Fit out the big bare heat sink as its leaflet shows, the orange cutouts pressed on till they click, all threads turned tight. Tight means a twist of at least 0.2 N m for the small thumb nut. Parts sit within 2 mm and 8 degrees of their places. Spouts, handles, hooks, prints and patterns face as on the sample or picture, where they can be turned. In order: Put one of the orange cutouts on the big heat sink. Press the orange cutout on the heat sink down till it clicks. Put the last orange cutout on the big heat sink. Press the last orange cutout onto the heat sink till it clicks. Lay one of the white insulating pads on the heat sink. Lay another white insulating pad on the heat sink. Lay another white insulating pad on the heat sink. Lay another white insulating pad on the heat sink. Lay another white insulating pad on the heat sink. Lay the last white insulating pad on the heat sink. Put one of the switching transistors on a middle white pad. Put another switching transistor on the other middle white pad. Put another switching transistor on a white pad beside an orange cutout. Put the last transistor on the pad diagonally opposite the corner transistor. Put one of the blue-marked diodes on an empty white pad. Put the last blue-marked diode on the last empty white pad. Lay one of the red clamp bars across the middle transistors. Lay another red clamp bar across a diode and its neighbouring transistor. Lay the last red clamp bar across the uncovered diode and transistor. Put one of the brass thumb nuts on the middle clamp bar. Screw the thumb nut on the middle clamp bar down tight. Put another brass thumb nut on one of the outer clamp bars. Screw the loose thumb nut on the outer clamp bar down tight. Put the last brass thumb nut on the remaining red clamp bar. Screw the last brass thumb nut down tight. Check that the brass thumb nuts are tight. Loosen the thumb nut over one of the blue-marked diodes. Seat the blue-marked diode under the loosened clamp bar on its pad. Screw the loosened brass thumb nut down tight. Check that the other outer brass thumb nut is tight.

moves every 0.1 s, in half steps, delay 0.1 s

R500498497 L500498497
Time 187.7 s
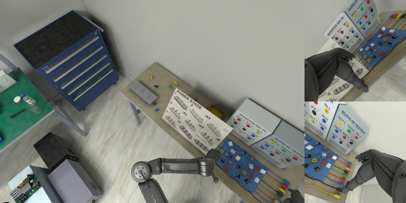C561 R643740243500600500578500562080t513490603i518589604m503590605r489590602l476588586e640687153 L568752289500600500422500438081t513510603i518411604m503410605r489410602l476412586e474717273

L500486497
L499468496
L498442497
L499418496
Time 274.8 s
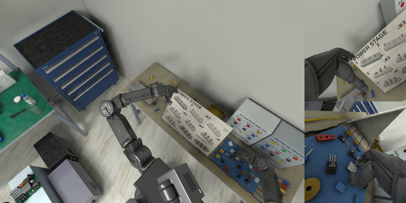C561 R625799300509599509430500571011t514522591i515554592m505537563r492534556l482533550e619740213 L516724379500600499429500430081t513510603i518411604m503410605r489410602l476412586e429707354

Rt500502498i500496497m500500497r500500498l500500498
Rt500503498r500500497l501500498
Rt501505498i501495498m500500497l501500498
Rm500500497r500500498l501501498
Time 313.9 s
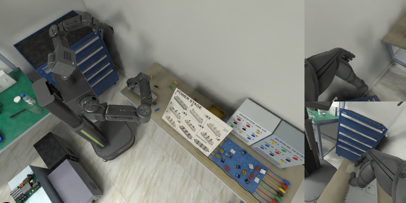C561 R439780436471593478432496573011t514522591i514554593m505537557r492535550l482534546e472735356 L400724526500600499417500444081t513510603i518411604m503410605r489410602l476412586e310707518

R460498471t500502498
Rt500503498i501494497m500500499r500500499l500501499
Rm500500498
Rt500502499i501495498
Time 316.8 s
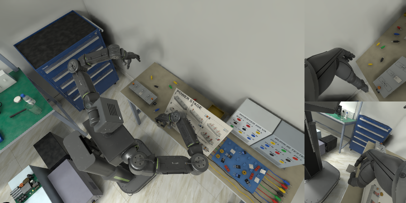C561 R498780353473593475425496566011t514522591i515554592m505537557r492535551l482533546e547735279 L457724445500600499423500436081t513510603i518411604m503410605r489410602l476412586e368707428

B505423510
B505425510
B505427510
B505429510
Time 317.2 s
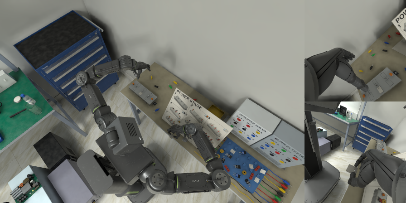C561 R516780335474593474423496564011t514522591i515554592m505537557r492535551l482533546e569735260 L473724425500600500425500434081t513510603i518411604m503410605r489410602l476412586e387707403

B505432509
B504435508
B504439508
B503444508
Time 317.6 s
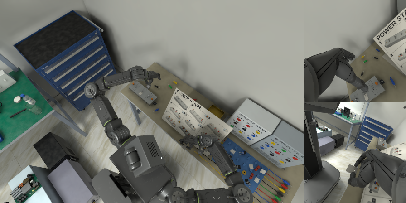C561 R538780315474593474421496562011t514522591i515554592m505537557r492535551l482533546e590735244 L492724404500600500427500432081t513510603i518411604m503410605r489410602l476412586e404707382

B503448507
B503453506
B503458505
B502463505
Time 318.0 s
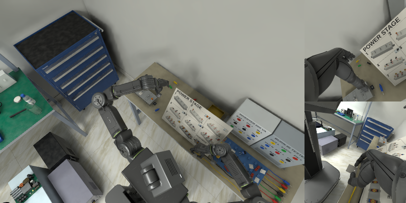C561 R553780301475593473420496560011t514522591i515554592m505537557r492535551l482533546e606735231 L505724389500600500428500431081t513510603i518411604m503410605r489410602l476412586e417707366

B502468504
B502474504
B501481503
B500486502
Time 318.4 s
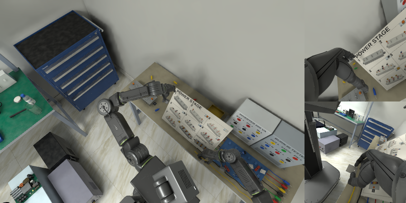C561 R562780293475593473419496559011t514522591i515554592m505537557r492535551l482533546e617735223 L513724380500600500429500430081t513510603i518411604m503410605r489410602l476412586e426707356

B500492501
hold
hold
hold
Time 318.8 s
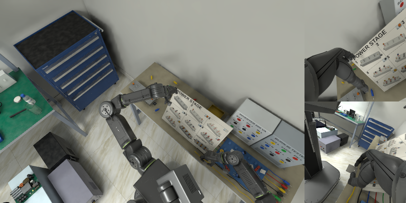C561 R565780290475593473419496559011t514522591i515554592m505537557r492535551l482533546e620735221 L516724378500600500429500429081t513510603i518411604m503410605r489410602l476412586e428707353

R516504499500508500500
R538508494500516500500
R571516494500530500500
R597524493500540500500
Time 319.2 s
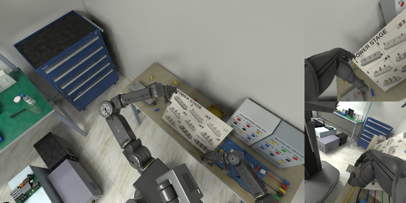C561 R567781291474593473421496562011t514522591i515554592m505537557r492535551l482533546e620735220 L515724378500600499429500429081t513510603i518411604m503410605r489410602l476412586e428707353

R621530494500550500500
R635534492498558499500
R639534492498560499500
R633534491498558499500e494498453
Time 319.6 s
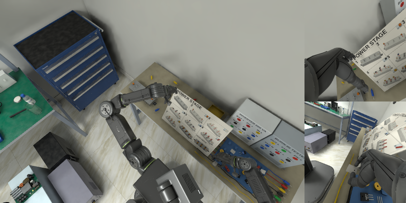C561 R585785290468593481440496580011t514522591i515554592m505537557r492535551l482533546e619736208 L515724378500600499429500429081t513510603i518411604m503410605r489410602l476412586e428707353

R611536491500548500500t500503498e495496464
R586538492501540498500i501495498r500500499e495504478
R555542496501526498500m500501499l500501499e496510489
R530544497501516498500m500501498r500500498
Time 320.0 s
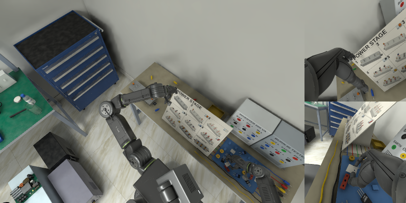C561 R605792289463592491467496594010t514522591i515554593m505537557r492535550l482533546e618736201 L515724378500600499429500429081t513510603i518411604m503410605r489410602l476412586e428707353

R514538498l500501499
R503530499t499501499i500496499
R500520500m500499501r500500501l501500500
R498514499i500495498l501499501
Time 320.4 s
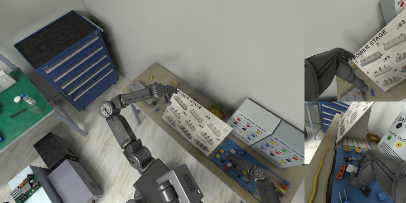C561 R609798289463593494474496596011t514522591i515554593m505538555r492535549l482535545e618739201 L515724378500600499429500429081t513510603i518411604m503410605r489410602l476412586e428707353

R498510499m500500502
R498506499t500501499i501497498m500500501
Ri500499500m500500499
R499500497t500499500i500501500m500500499r500500499l500501499
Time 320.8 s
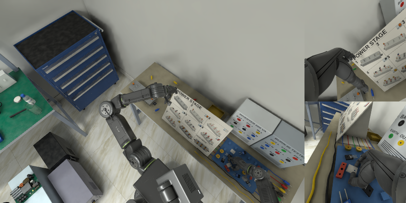C561 R609801289463593494474496596011t514522591i514554593m505537557r492535550l482534546e618740202 L515724378500600500429500429081t513510603i518411604m503410605r489410602l476412586e428707353

R499500497i500502500
Rt500497500i500503500
Rt499495500i499507499m500500503r500500502l500499502
Rt500497500i499505499m500500505r500498503l500499503
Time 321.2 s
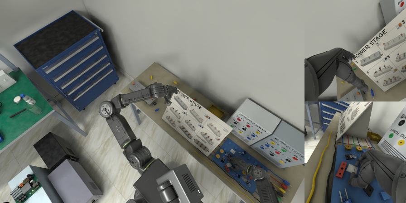C561 R609801289463593494474496596013t514521591i515556593m506537556r492535549l482535545e618740201 L515724378500600499429500429081t513510603i518411604m503410605r489410602l476412586e428707353

Rt500499500r500498503
Rm500500503r500499503l500500502
Rm500500502
Rl500500501
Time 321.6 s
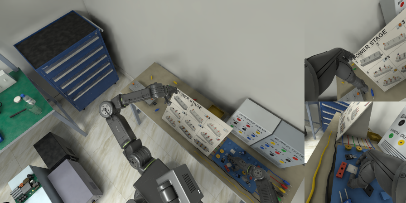C561 R609801289463593494474496596018t514518591i514561592m506537561r492533553l482534548e618740202 L515724378500600499429500429081t513510603i518411604m503410605r489410602l476412586e428707353

Rr500501502l500499502
Ri500499500
hold
R498498499500500496500
R496488498504498478500
R495478497508496455500i500501500
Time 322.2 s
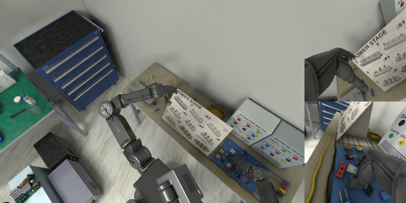C561 R609801289464593494474497596018t514518591i514560592m505537562r492534555l482533550e618740201 L515724378500600499429500429081t513510603i518411604m503410605r489410602l476412586e428707353

R493468497514494438500
R493464497516494434500
R495464497513494444500
R496466500511496459500
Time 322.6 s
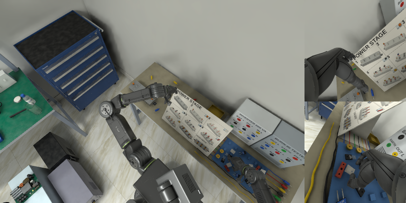C561 R609796289497600500470499595018t514518591i514561592m505537562r492534555l482533550e618735197 L515724378500600499429500429081t513510603i518411604m503410605r489410602l476412586e428707353

R498476499507498477500
hold
hold
hold
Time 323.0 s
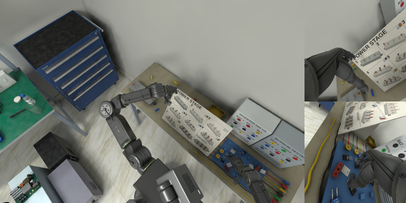C561 R610793289511599504469500595018t514518591i514561592m505537562r492534555l482533550e617732194 L515724378500600499429500429081t513510603i518411604m503410605r489410602l476412586e428707353

R500508500
R500518500498500499500
R500530500
R500534500
R498532499501498498500
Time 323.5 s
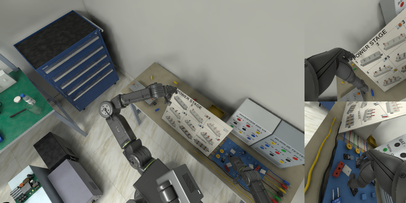C561 R610794290511599503469500595018t514518591i514561592m505537562r492534555l482533550e617733195 L515724378500600500429500429081t513510603i518411604m503410605r489410602l476412586e428707353

R498528499
R498522499
R500516500
hold
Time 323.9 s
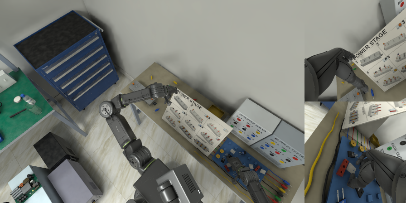C561 R610800290512599504468500595018t514518591i514561592m505537562r492534555l482533550e617735196 L515724378500600500429500429081t513510603i518411604m503410605r489410602l476412586e428707353

hold
R499502497i500501500
Rt501505500i501495500
hold
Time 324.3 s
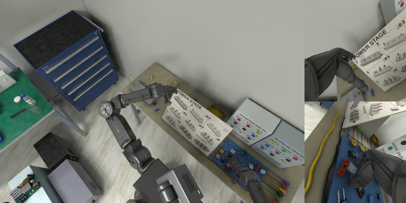C561 R610801290512599504468500595018t514518591i514560591m505537562r492534555l482533550e617736196 L515724378500600499429500429081t513510603i518411604m503410605r489410602l476412586e428707353

Ri500496501
Rt500502500i500496501
Ri500496501
Rt500499500i500500501
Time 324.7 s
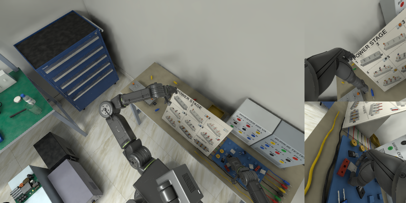C561 R610801290512599504468500595011t515523591i514556591m506537562r492534555l482533550e617736196 L515724378500600499429500429081t513510603i518411604m503410605r489410602l476412586e428707353

Rt500501499i500498499r499500499l501500499
Rt500503498i501497498m500500497r499500497l501500498
Rt500504499i501495499
Rt500504499l501500498
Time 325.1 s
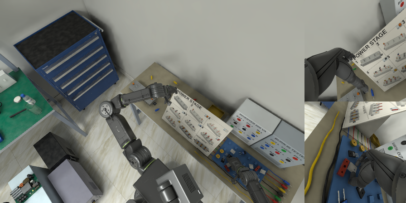C561 R610801290512599504468500595011t514522590i515555591m506537561r491534554l482533549e617736196 L515724378500600499429500429081t513510603i518411604m503410605r489410602l476412586e428707353

Rm500500497r500500498l500500498
Rr500500498
Rm500500497r500500498l500500498
R500500496
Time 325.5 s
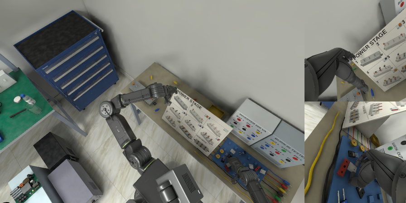C561 R610801290512599504468500595011t515522591i515555591m506537557r491534551l482533546e617736196 L515724378500600499429500429081t513510603i518411604m503410605r489410602l476412586e428707353

R500498496m500500498r500501498l501501498
R499496497
R499492497
R499486497
R499474497r500501499l500501499e502484496
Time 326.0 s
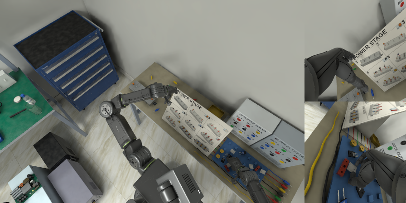C561 R610801290512599504468500595010t514522591i515554592m506537555r492535549l483534544e617735196 L515724378500600499429500429081t513510603i518411604m503410605r489410602l476412586e428707353

R498460499
R498446499
R496434498
R493432492
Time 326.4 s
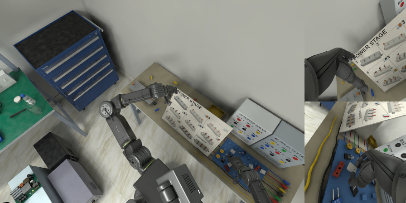C561 R610794290512599504468500595010t514522591i515554592m506537555r492535548l482535544e617733195 L515724378500600500429500429081t513510603i518411604m503410605r489410602l476412586e428707353

R484438483
R472454471
R459470460
R446480445
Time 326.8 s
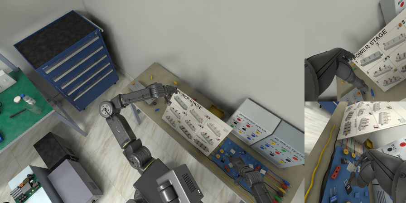C561 R607784287512599504468500595010t514522591i515554592m506537555r492535548l482535544e617729191 L515724378500600499429500429081t513510603i518411604m503410605r489410602l476412586e428707353

R436484434
R431486431
R437490437
R453494455499500502500
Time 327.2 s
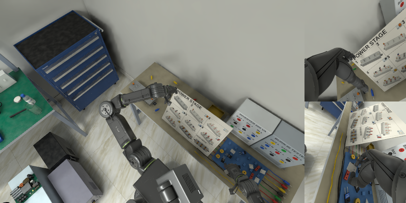C561 R596781277513599504468500595010t514522591i515554592m506537555r492535548l482535544e613728182 L515724378500600499429500429081t513510603i518411604m503410605r489410602l476412586e428707353

R475496474
hold
hold
hold
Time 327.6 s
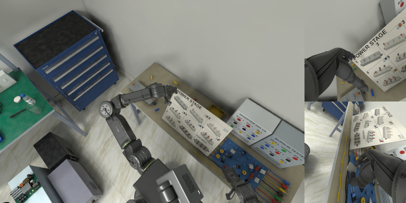C561 R592781272512599504468500595010t514522591i515554592m506537555r492535548l482535544e610727177 L515724378500600499429500429081t513510603i518411604m503410605r489410602l476412586e428707353

hold
B500501500
B500504499
R498500499 B499510499
B499517498
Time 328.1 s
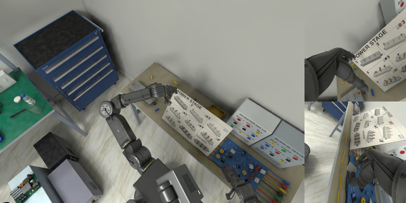C561 R592781272512599504468500595010t514522591i515554592m506537555r492535548l482535544e610727177 L515724378500600500429500429081t513510603i518411604m503410605r489410602l476412586e428707353

B499523497
B499528496
B498533496
B498538495
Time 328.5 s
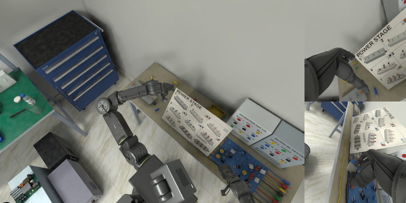C561 R586781277512599504469500595010t514522591i515554592m506537555r492535548l482535544e603727182 L510724384500600500429500430081t513510603i518411604m503410605r489410602l476412586e422707360

B498543494
B497548494
B497553494
B497557493
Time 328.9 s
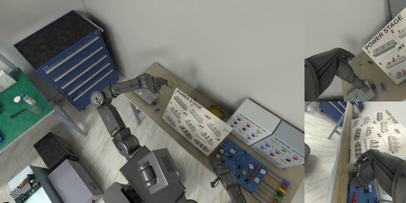C561 R574781287512599503470500596010t514522591i515554592m506537555r492535548l482535544e590727192 L500724395500600500428500431081t513510603i518411604m503410605r489410602l476412586e412707372

B497561492
B497564491
B497567491
B497569491
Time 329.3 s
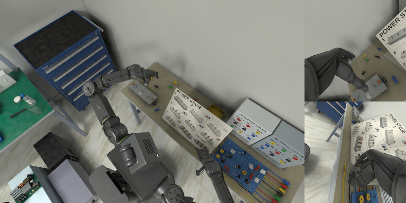C561 R557781302512599503473500596010t514522591i515554592m506537555r492535548l482535544e570727206 L485724411500600500426500433081t513510603i518411604m503410605r489410602l476412586e396707391

B496572491
B496574491
B496575490
B497576490
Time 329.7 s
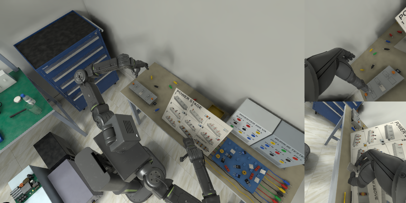C561 R539781318512599503475500597010t514522591i515554592m506537555r492535548l482535544e548727224 L470724429500600500425500434081t513510603i518411604m503410605r489410602l476412586e379707413

B497577490
B496577490
B496577490
B496576490
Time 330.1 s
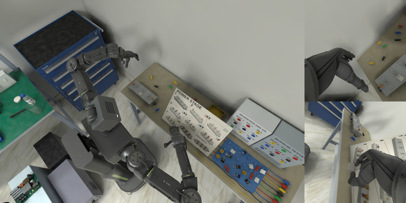C561 R516781340512599502478500598010t514522591i515554592m506537555r492535548l482535544e525727244 L450724453500600499422499437081t513510603i518411604m503410605r489410602l476412586e361707437

B496575491
B496573491
B497571491
B497568491
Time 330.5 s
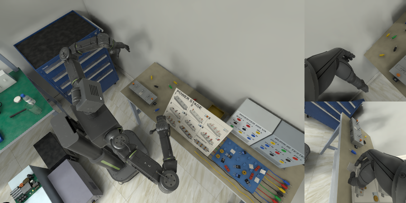C561 R496781361512599502480500598010t514522591i515554592m506537555r492535548l482535544e502727264 L433724475500600499421500439081t513510603i518411604m503410605r489410602l476412586e344707461

B497565491
B497562492
B497558492
B497554493
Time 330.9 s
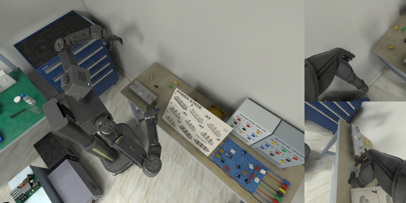C561 R479781379512599502483500599010t514522591i515554592m506537555r492535548l482535544e483727282 L419724495500600499419500441081t513510603i518411604m503410605r489410602l476412586e329707483

B497550494
B498546494
B498541495
B498536495
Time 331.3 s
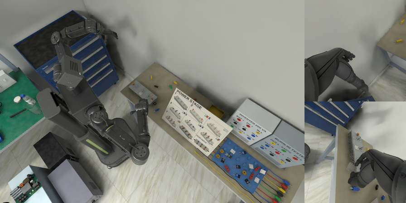C561 R466781393512599501485500599010t514522591i515554592m506537555r492535548l482535544e468727296 L408724511500600499418500442081t513510603i518411604m503410605r489410602l476412586e318707500

B498530496
B499524497
B499519498
B499514498
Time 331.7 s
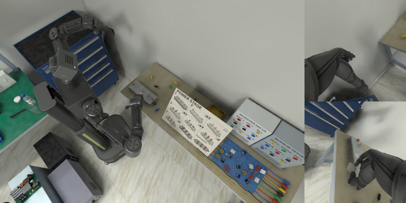C561 R458781402513599501486501599010t514522591i515554592m506537555r492535548l482535544e459727305 L402724520500600499418500443081t513510603i518411604m503410605r489410602l476412586e312707511

B500508499
hold
hold
hold
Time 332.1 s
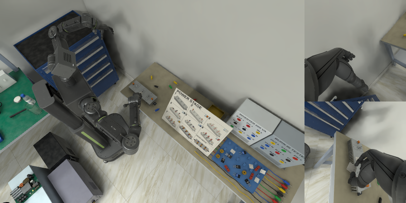C561 R456781405513599501486501599010t514522591i515554592m506537555r492535548l482535544e457727308 L400724523500600499417500444081t513510603i518411604m503410605r489410602l476412586e310707514

hold
hold
hold
hold
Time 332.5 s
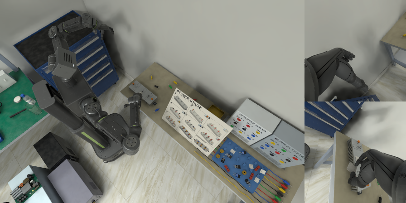C561 R456781405512599501486500599010t514522591i515554592m506537555r492535548l482535544e457727308 L400724523500600500417500444081t513510603i518411604m503410605r489410602l476412586e310707514

hold
R512500507500486500500t501504499i500495497
R528502520500472500500
R550502536500452500500
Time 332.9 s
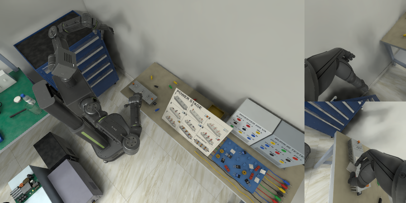C561 R457781405512599502483501598011t515522591i515554592m506537555r492535548l482535544e457727308 L400724523500600500417500444081t513510603i518411604m503410605r489410602l476412586e310707514

R562504548500440500500
R564504548502438501500
R555506544502442501500
R543514534502452499500
